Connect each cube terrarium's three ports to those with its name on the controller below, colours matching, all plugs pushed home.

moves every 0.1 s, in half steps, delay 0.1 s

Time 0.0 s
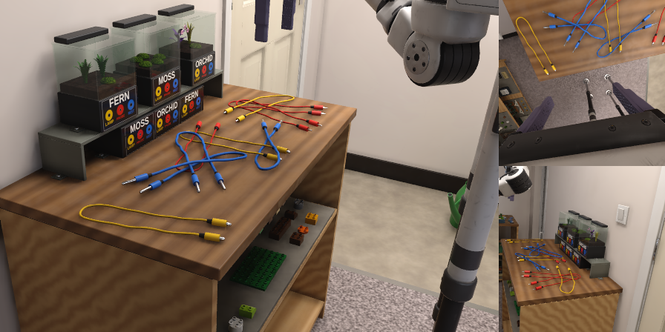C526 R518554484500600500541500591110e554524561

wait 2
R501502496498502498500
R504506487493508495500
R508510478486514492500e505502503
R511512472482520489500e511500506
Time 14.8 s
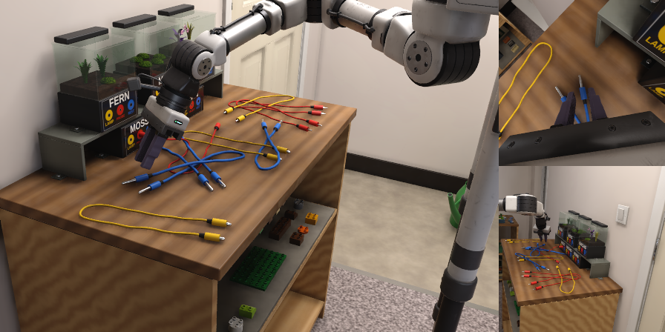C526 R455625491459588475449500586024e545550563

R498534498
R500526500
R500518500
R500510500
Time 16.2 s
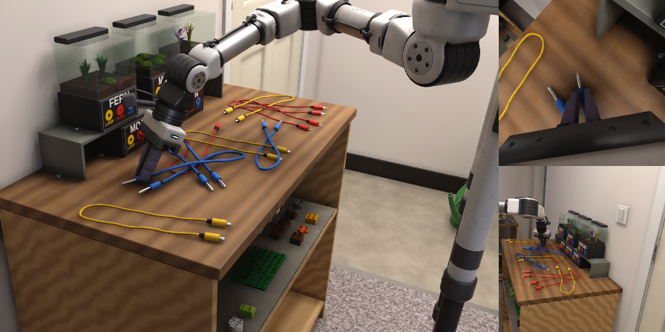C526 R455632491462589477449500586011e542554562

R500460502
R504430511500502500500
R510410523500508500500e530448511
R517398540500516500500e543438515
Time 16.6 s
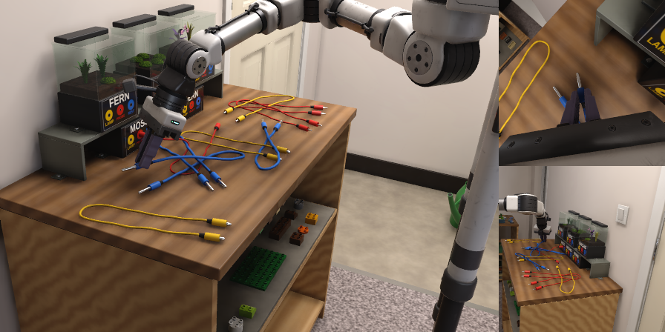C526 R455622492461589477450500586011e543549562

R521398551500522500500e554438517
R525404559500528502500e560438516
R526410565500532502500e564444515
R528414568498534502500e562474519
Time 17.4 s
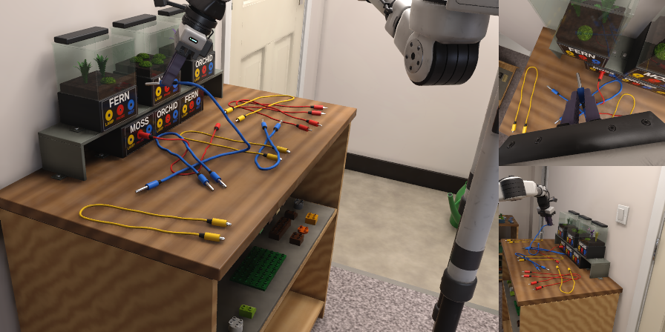C526 R466587518453588495488500599011e567532570

R542522598500536502500
R538554591500536502500
R535570583500534502500e551520513
R534582575500534502500
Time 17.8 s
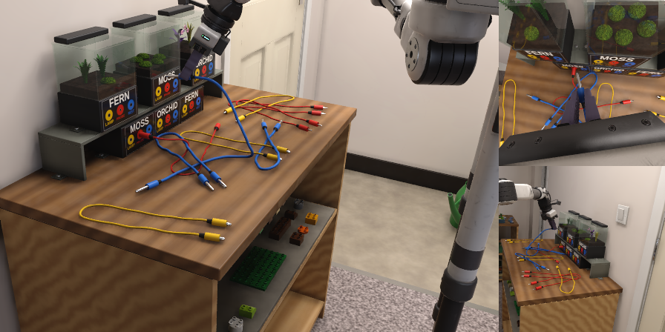C526 R473592537452587506513500599011e580536575

R531586574502534502500
R526590567500532502500e522538510
R521590563500526500500
R516584554500518500500
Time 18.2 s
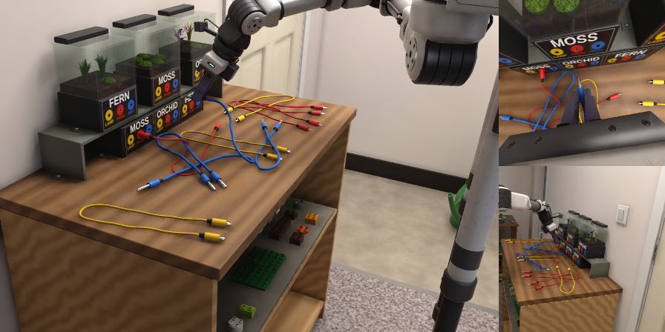C526 R478610551453587517535501594011e587542577

R509574541502510500500
R500558524e499530504
R497540515500502500500e492520501
R492520510e494508501
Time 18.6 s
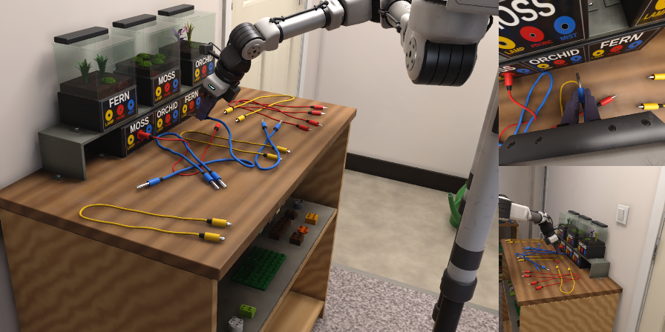C526 R480623559454587520541500591011e588551579

R489506506
hold
hold
R500500500
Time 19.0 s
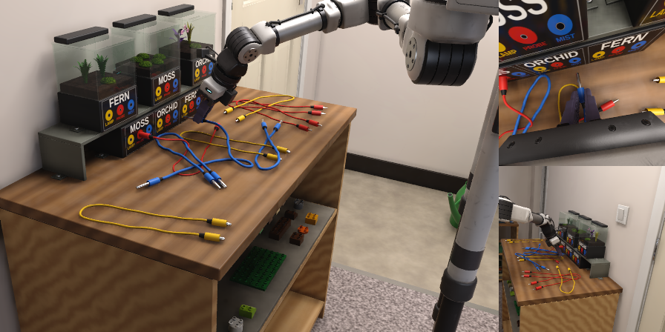C526 R478625560454587520541500591011e587552579

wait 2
R489498506502502502500
R477498510
R474498513
R475500510
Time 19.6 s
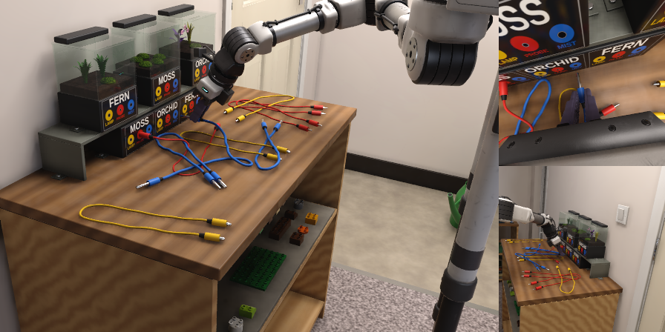C526 R475625561454586521542500591011e585553578

R481498509
R483498507
R483500507
R479500510
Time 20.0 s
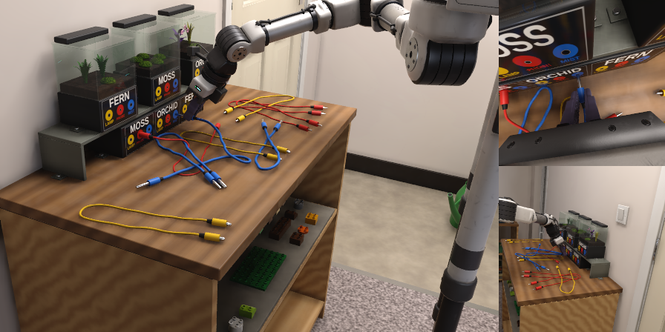C526 R471625563454586521542500591011e582553578

R476500512e481498497
R472500513
R470500513
R470500515
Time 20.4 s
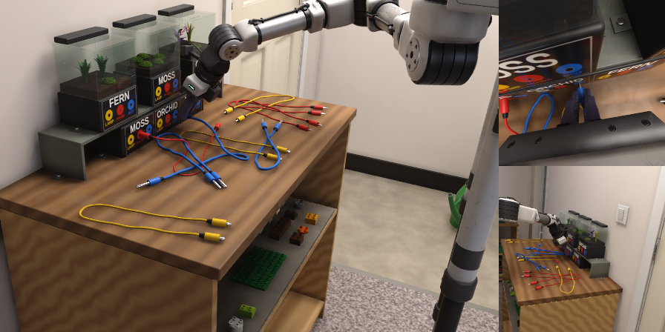C526 R468625564455587521542500591011e578553577

R474500513501500504500
R483500509
hold
hold
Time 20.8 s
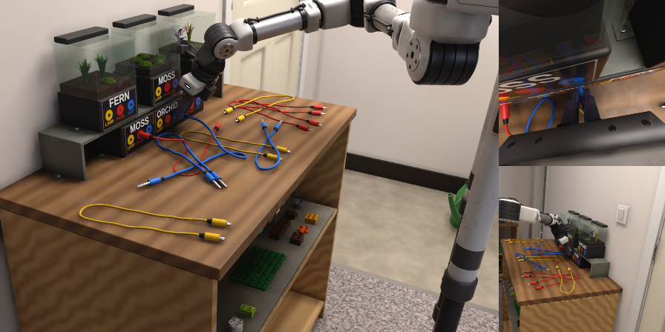C526 R466625565455587521542500591011e576554577

R494500503
R500500500
hold
hold
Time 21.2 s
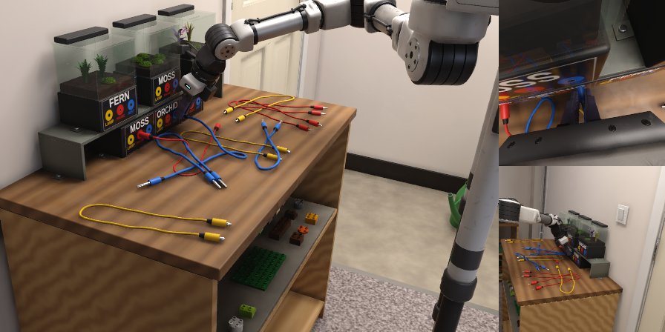C526 R466625565454586521542500591011e577554577

R500498500500500502513
hold
hold
hold
hold
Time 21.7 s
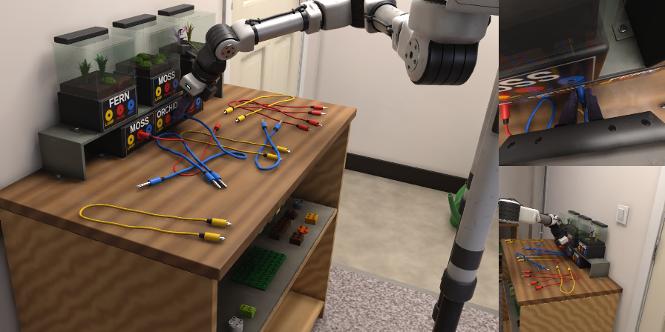C526 R466625565454586521542500591024e577554577

hold
R502498498
R511486492
R519472480e512476500
R529466454500488500500e522468500
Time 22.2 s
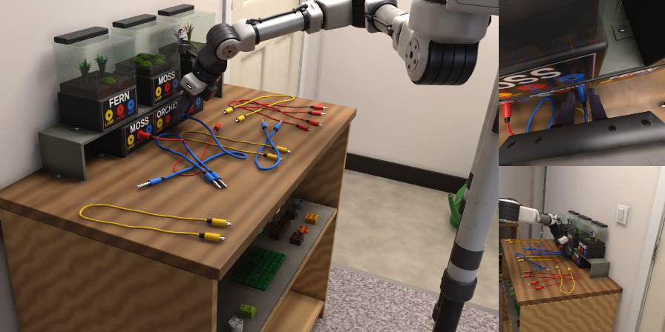C526 R466624565454586521542500591024e578554577

R534470427500472498500
R532480415500452498500
R525488421500436498500
R522494427499426496500e525498502
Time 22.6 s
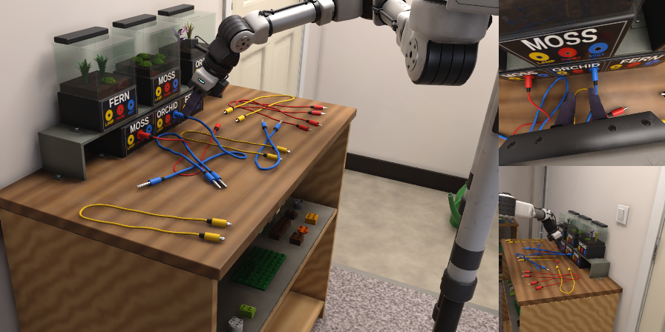C526 R473618552451586513526500597024e583549578

R520496429499424496500e521500502
R520496429500424498500e513506502
R520498431500422498500
R521498433499422496500
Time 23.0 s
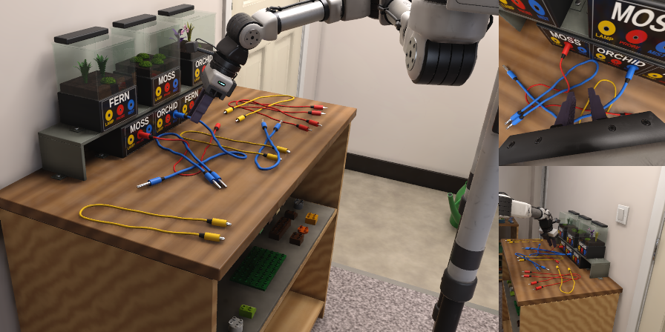C526 R477617538452587488475500597024e587549578

R523500433499422496500
R525500435502422498500e476528500
R525500437502422500500e467524498
R525500437502422500500e457524499
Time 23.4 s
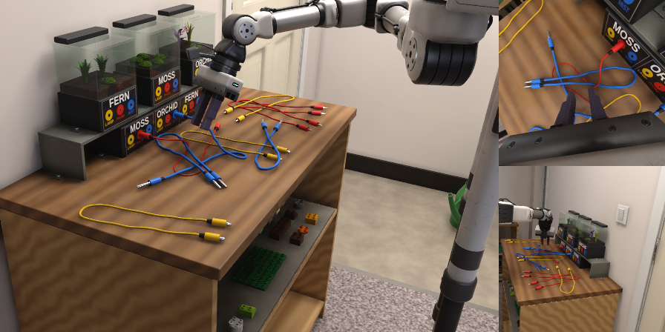C526 R482617525466588466429500571024e585555579

R526502439502424498500e451526496
R526502441502424498500e446520491
R526500441502424500500e439514488
R526504441502424500500e436510485
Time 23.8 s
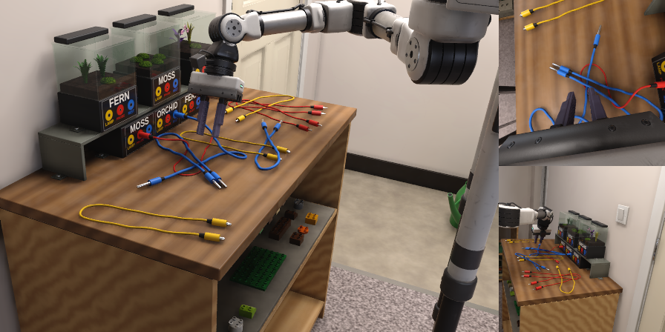C526 R487617513488589455403500525024e576560577

R526504443502424500500e434512481
R526506443502424500500e433508479
R528510440502428500500e435508477
R526514439502442500500e437504475
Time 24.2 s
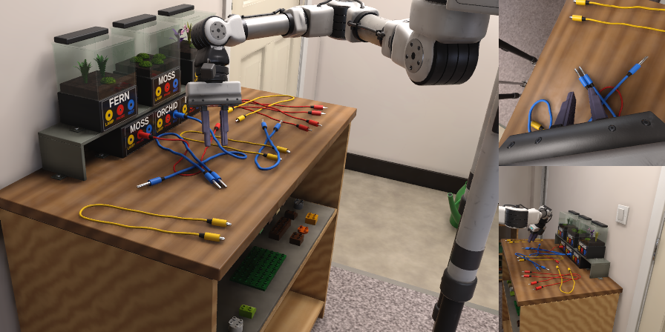C526 R493617501512589457404500473024e563562573

R522518441502458500500
R517524456500476500500
R509522472
R504516487500498500500
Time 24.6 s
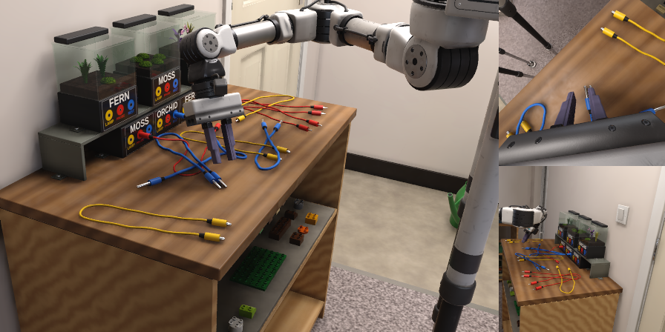C526 R498621490525590464417500444024e552564569

hold
hold
R500500500
hold
R502504502503500493500
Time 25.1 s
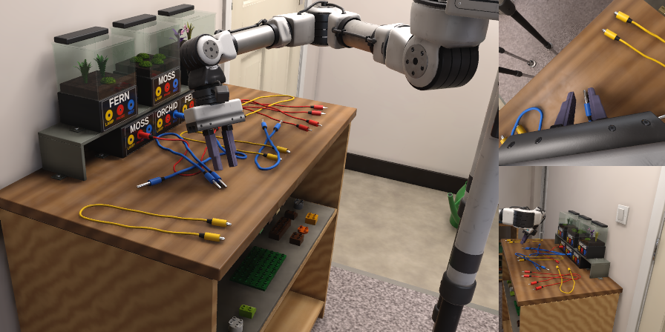C526 R498623488525590464418500443024e551565568

R503508504512502478500
R505512505521502458500
R507514507527504445500
R508514509527504445500e421492443
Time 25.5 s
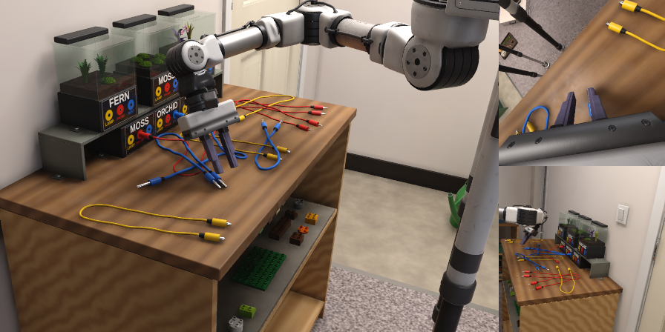C526 R499625489542587473419522445024e545564564

R505510507523502455500e439494452
R503504504514500473500
R502502502506500487500
hold
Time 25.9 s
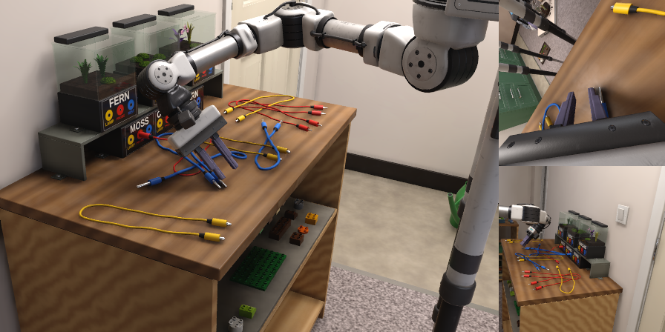C526 R500627490563575483428549451024e533563554

hold
hold
R495508497
R495516495
R495518495
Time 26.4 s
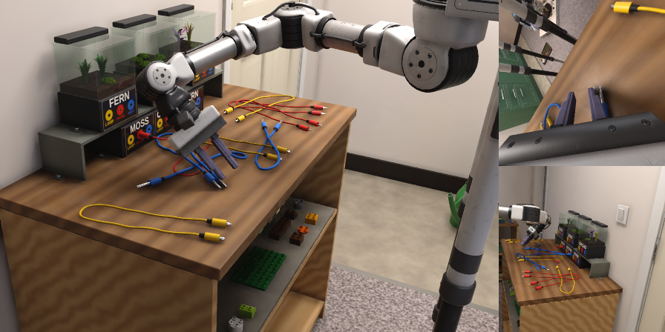C526 R500627490564575483428550451024e532563554

R495510497
R495504497
R495502497
R491500494
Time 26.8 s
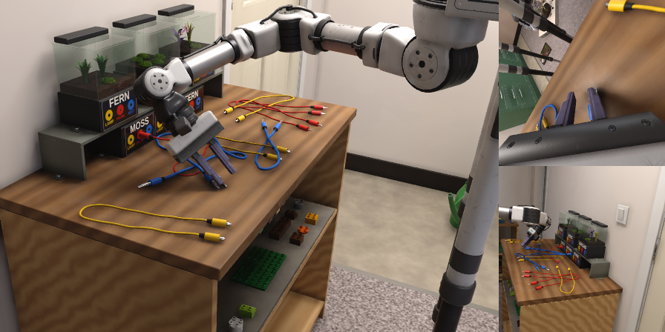C526 R499629489564575483428550451024e531565553

R484500491
R479502487
R479502485
R483500487
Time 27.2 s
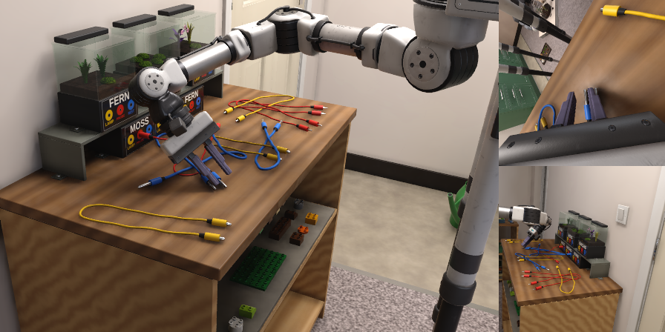C526 R497629488564575483429550451023e529566550

R488498490498500502500
R493492495495500509500e505484507
R496484501493500517500e521480525
R500488512488500526500e540484542
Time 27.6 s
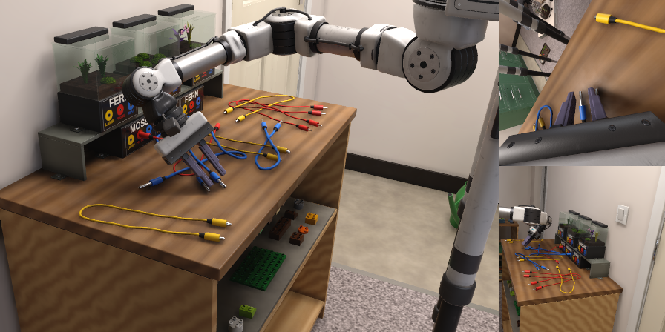C526 R494628486563576482428548451024e528565549

R498496523484500533500
R498506533479498542500
R496504537476498549500
R498502533479498544500
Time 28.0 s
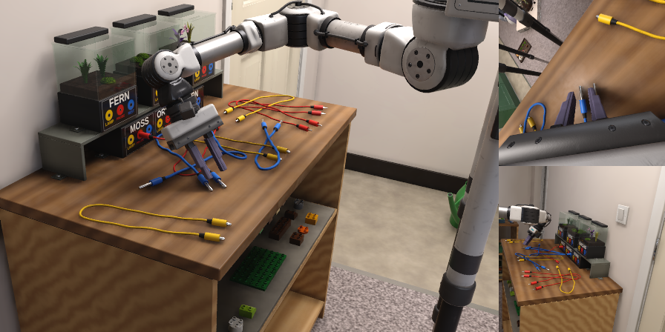C526 R494627489545585474420526446024e538564559

R498502525485500531500
R498502513493500516500e534502518
R499502504497500507500e511496506
Re500498500
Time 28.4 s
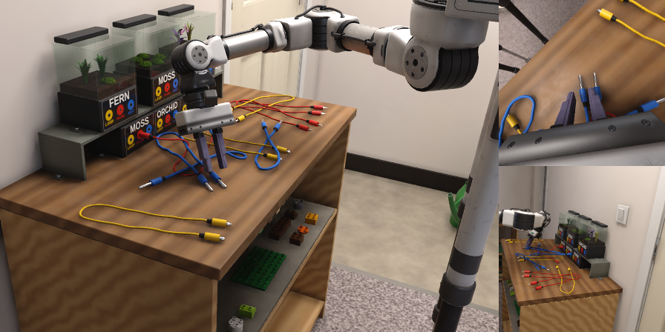C526 R493627495525590464417500444024e552567568

hold
hold
hold
hold
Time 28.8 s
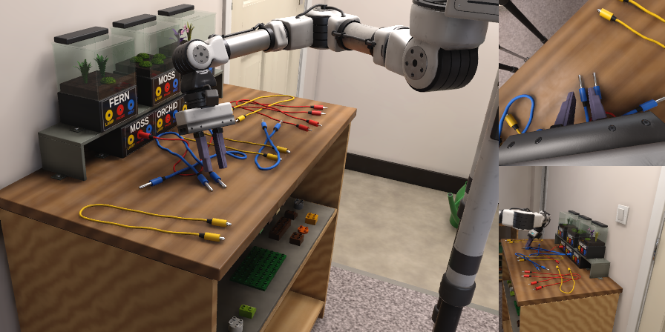C526 R493627495524590464417500444024e552567568

R498500500500500500496
R498502500
R498512500
R500524500
R500526500
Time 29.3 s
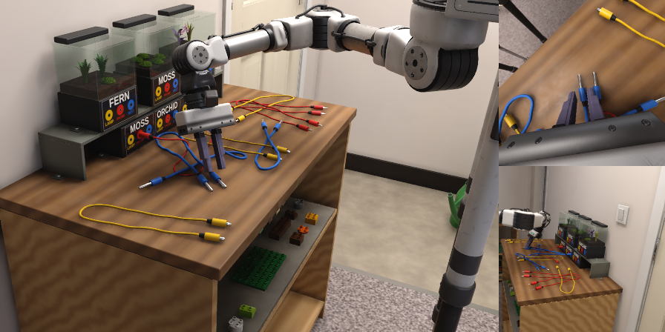C526 R493628495524590464417500444020e552567568

R500520500500500498480
hold
hold
hold
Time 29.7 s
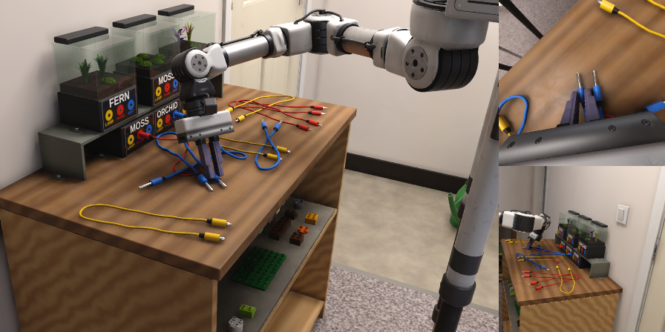C526 R493632495525590464417500444011e551569568

R500502500
R500486500
R500462502500502502500e505476503
R497430505500512500500e512456508
R494410509498524500500e521452513
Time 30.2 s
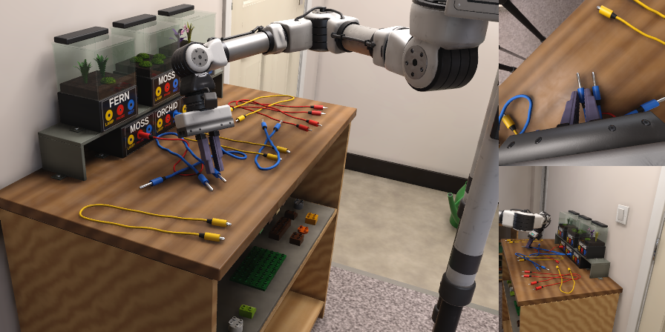C526 R493627495524590464417500445011e552568568

R488408512498542500500
R485414517498556498500e544458519
R483426519498566498500e552456519
R481432520498568498500e556454519
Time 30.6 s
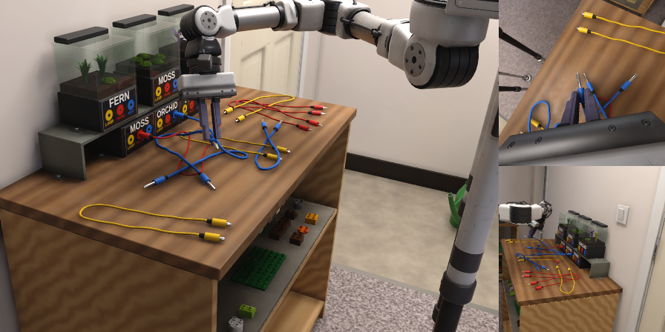C526 R490609498512589457404500473011e558559571

R479434522498570500500e555452515
R479436522498570500500e550450509
R478438526498570500500e552442505
R477438530498570500500e551438501
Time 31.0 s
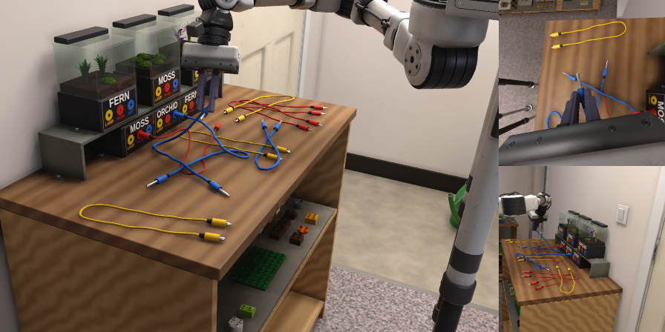C526 R486596502490589455402500521011e568549574

R474442537498570502500e546438496
R473452543498570502500e543438492
R470484550498570502500e537450491
R471516552498572502500e524482498
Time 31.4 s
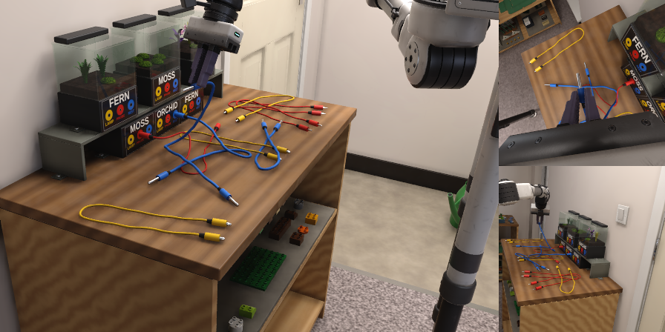C526 R481585510469588464423500564011e577537574

R474544549498572502500e516496501
R477554543498570502500e503508504
R480560538500570502500e490504500
R482562536500572502500e481524505
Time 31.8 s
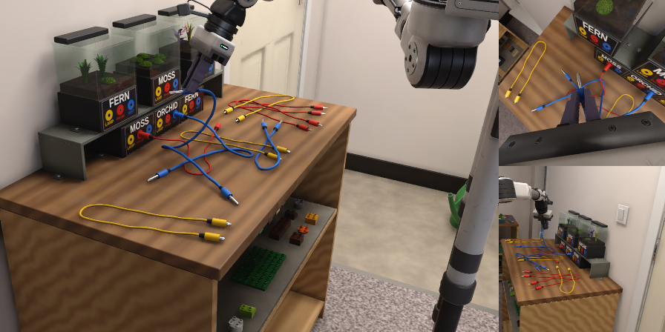C526 R475594519454587481462500593011e581534574

R484562535501572504500e469518499
R486564535501570504500
R486566535501568504500
R486572533500564502500
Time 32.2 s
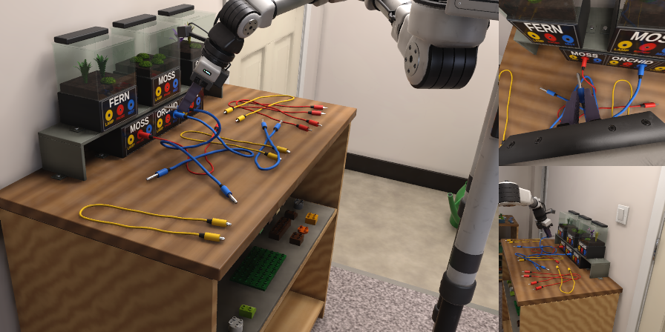C526 R472607526449586505510500600011e575538574

R483572529500550502500
R482570525500534502500e457540495
R485556519e473530497
R490540512500506500500
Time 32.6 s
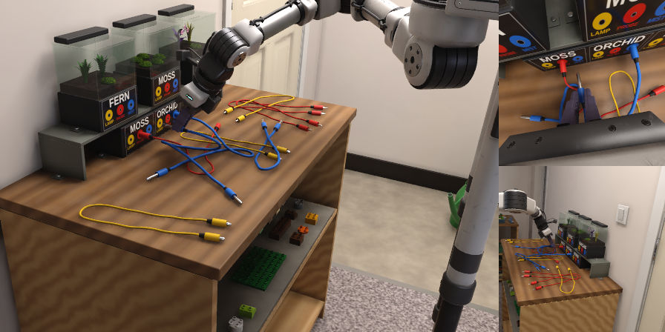C526 R469621531452586520540500592011e566545573

R489520508
R489508506
R490500504
hold
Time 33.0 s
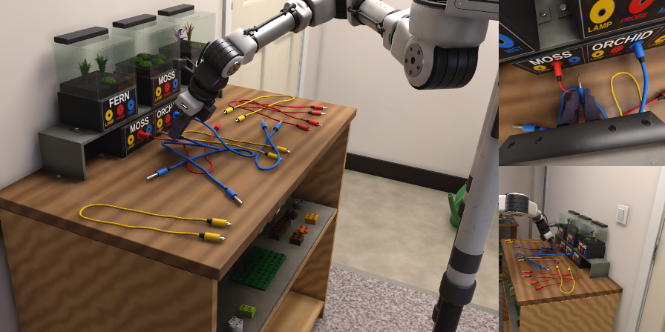C526 R466625533453586521541500591011e563548572

hold
R500500500
hold
R494500503500500498500
R481496507497502492500
R473496511496502490500
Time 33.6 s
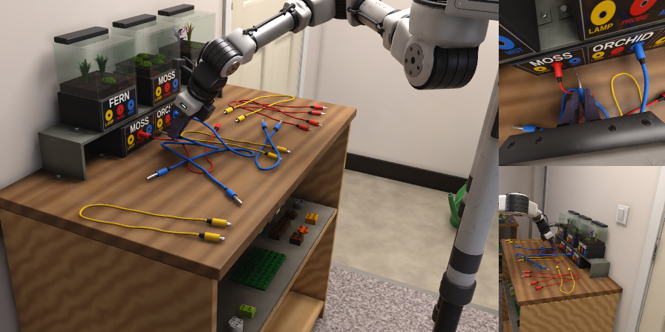C526 R466625533453586521541500591011e563548572

R473498511
R479500510
R483500509e491496495
R483500507
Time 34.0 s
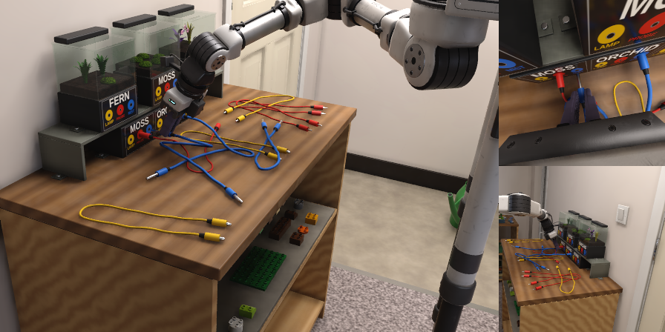C526 R461624535457588520542500591011e559549571

R481500507
R477500510
R474500513
R470498513
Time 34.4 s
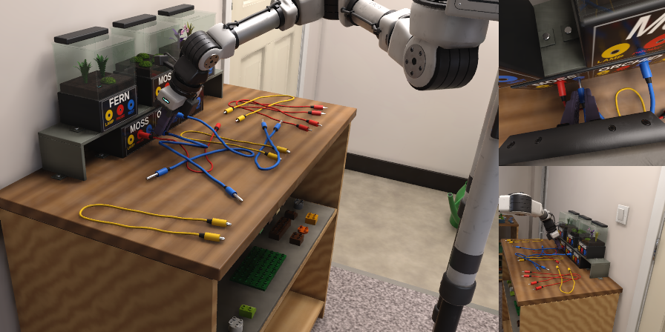C526 R457625536457588520542500591011e557549570

R468498514
R468498516
R474500513
R489500504
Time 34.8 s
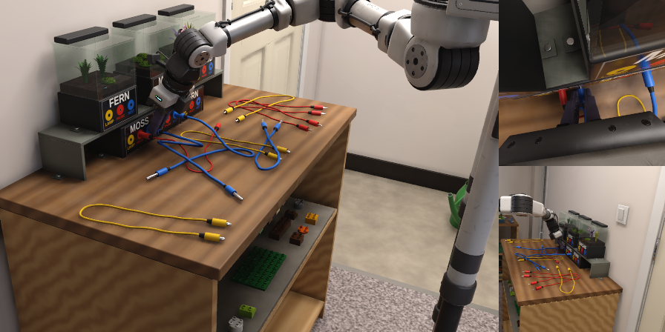C526 R454624538459589519542500591011e554550569

R498500500e504494501
R504500497
hold
hold
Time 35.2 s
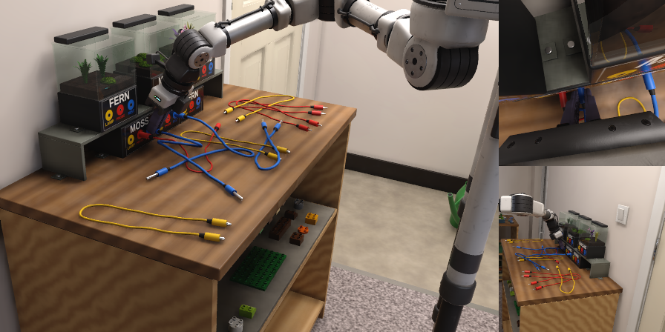C526 R453624538457588520542500591011e555549569

R502500498498500500513
hold
hold
R504500497500498498500
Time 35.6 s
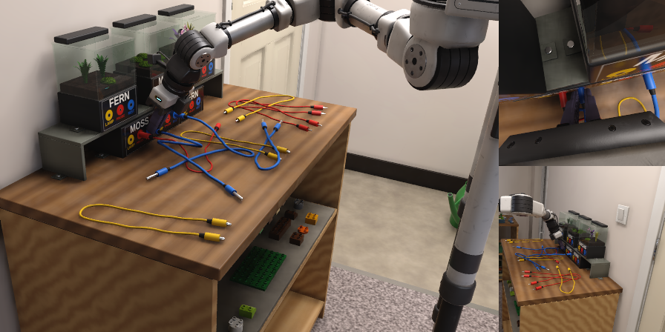C526 R453624538456588520542500591011e555549569

hold
hold
R502496502
R508484501
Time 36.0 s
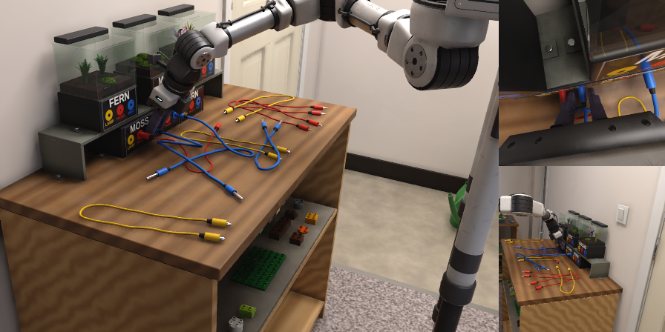C526 R454624538457588519541500591024e555549569

R521470504
R540466530500492500500
R555470557500482500500e586476528
R558480573500466500500e605486530
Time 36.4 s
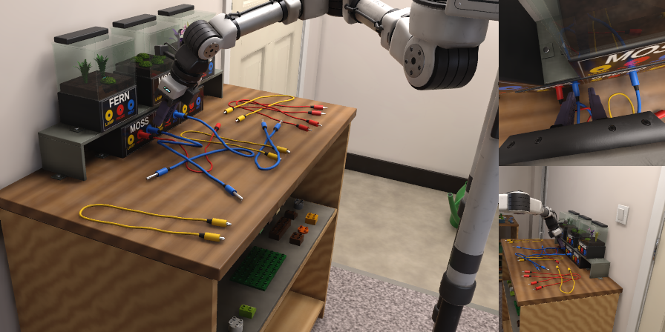C526 R459619542456588518538500592024e560547571

R554488574500450500500e606498526
R547496571500442500500
R545496569498438500500
R546498567498438500500
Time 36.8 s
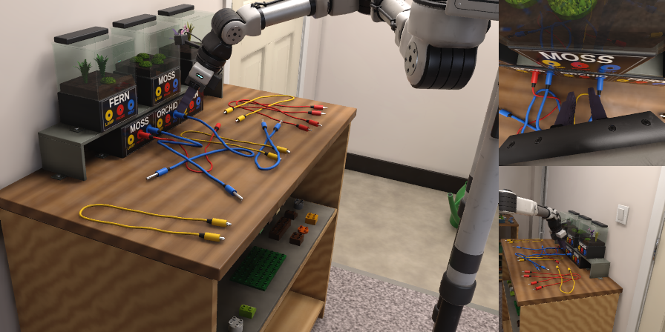C526 R469616557452588503506500600024e580546577

R547500569500436500500
R547502569500436502500
R549502569500436502500e529550503
R549504569500438500500e516542501
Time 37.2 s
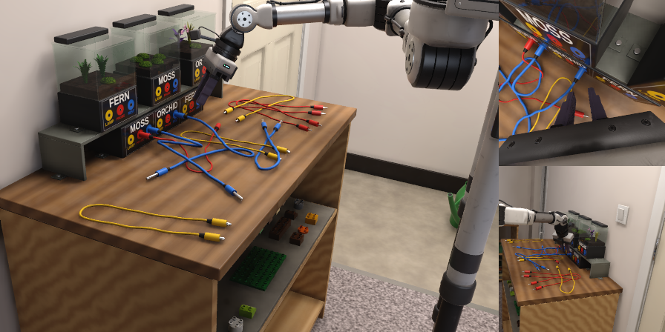C526 R478616571455587482464500593024e594556579

R549506569500438500500e500536502
R549508569500438500500e484532501
R551514570500442500500e478528500
R546514567500454500500e476516500
